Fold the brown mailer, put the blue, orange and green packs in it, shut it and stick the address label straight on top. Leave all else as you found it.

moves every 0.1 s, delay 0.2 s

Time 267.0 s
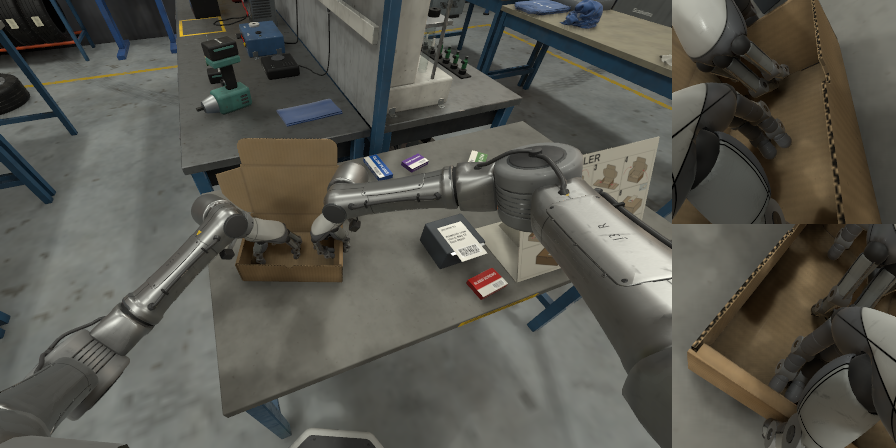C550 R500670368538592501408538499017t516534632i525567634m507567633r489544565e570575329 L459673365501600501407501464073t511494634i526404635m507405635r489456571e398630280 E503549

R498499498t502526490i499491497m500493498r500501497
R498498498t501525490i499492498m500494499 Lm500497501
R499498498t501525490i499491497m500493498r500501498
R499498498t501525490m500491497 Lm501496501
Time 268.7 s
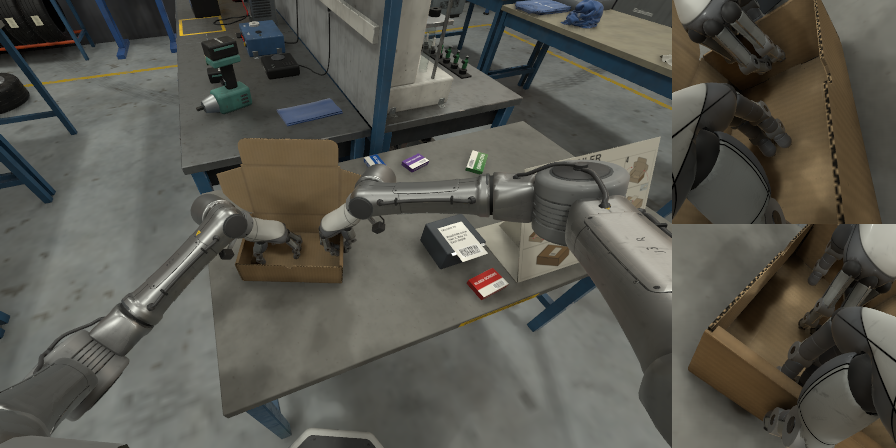C550 R501667368515599501401515498004t517539633i525559634m506558632r489547560e584578325 L459673364501600501406501465074t511493634i526404635m506402636r489456571e398630279 E503549

R500495500t496513496i500499500m500497499 Lt500493500i499505501m500504500r500500497
R500493500t496511496i500499499 Lt500491500m500505500
R500491500499500501500t495509497i500499499m500496498 Lt500491500r500500497
R499490500499500502500t495507498m500496498 Lt500491500r500500497
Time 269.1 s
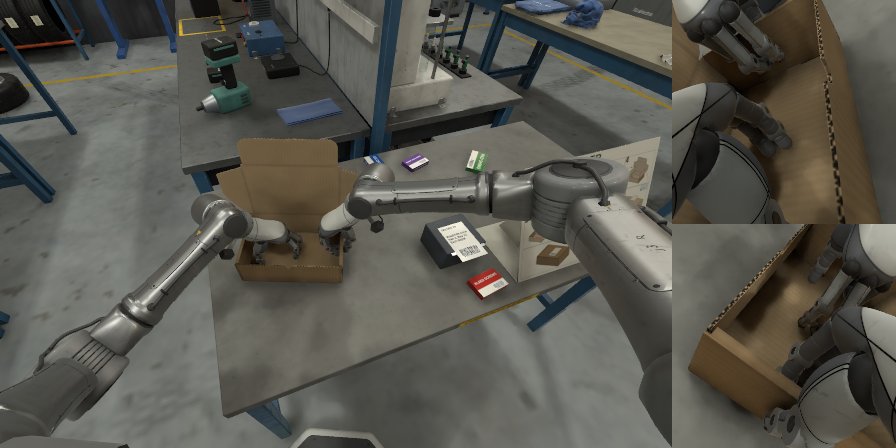C550 R502666368517599501401517499006t517539633i525562635m506561633r489547560e584577325 L460673364501600501406501465073t511494634i526406636m506403635r489456569e398630279 E503549

R499490499500500502500t495506498i500498500m500497498e501494502 Lt500493500i500502500r500500497
R500491499500500502500t496507498i500499500m500498499 Lt500495500i500500499m500501500r500500497
R501493500500500507500t496508497i500499500m500498499 Lt500497500r500499497
R502496499500500514500t496508497 Li500499500m500499500r500499499
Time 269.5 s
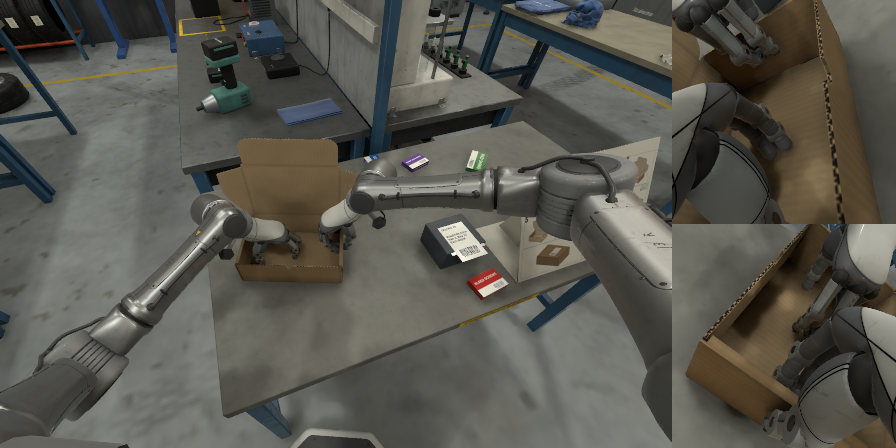C550 R501663368515599501401515499007t516538634i526561635m506560633r489547560e585576325 L459673364501600501406501465070t511493634i525407636m506406635r489456566e398630279 E503549

R504497499500500518500t496508498 Lt500498500i500498500r500499501
R505498499500500518500t496508498 Lt500499500r500500503
R503498500500500512500t496507498
Rt496507498i500498500 Lr500501503
